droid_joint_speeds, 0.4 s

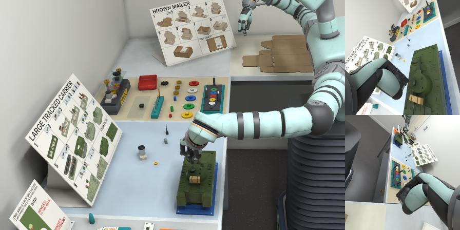R joints 7 85 39 118 149 -104 10, 390 -350 203, 0 0 -100, 53 85 0, 0, tips 18 37 68, 15 40 104, 5 36 62. L joints 63 97 -48 72 154 -82 -35, 539 500 132, 0 0 -100, -69 73 0, 0, tips 17 -37 67, 15 -39 104, 6 -37 62. Torso joints 146. Base. Camera 374 1511 919, 17 -84 -52, -98 -15 -9

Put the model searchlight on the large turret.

[0.00, 0.00, 0.00, 0.00, 0.00, 0.00, 0.00, 1.00, 0.000, 0.000, 0.000, 0.000, 0.000, 0.000, 0.000, 0.000, 0.000, 0.00, 0.00, 0.00, 0.00, 0.00, 0.00, 0.00, 0.95, -0.005, 0.031, 0.076, -0.004, -0.069, 0.009, 0.000, 0.000, 0.000, 0.000, 0.000, 0.000, 0.000]
